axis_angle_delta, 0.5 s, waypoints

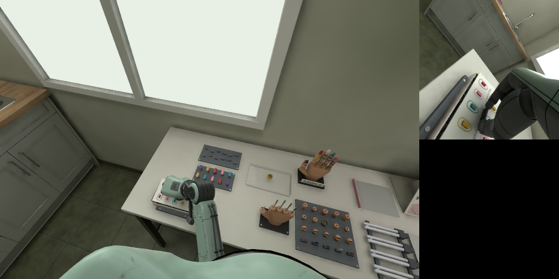R 277 407 62, 27 21 -94, -41 91 8, 13, tips 19 34 149, 21 79 151, 8 54 78, -13 51 69. Base. Head 41 49. Camera 89 52 847, 50 44 -75, 66 -75 0

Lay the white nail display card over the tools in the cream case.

position: 0.1 -0.5 -0.7; rotation: -0.76 -0.65 0.03 1.0; gripper: 0.0; thumb: 0.1 0.6 -0.1; index: 0.1 -0.7 -0.1; middle: 0.0 0.0 0.0; ring: 0.0 0.0 0.0
base: 0.0 0.0 0.0
head: -0.1 0.0
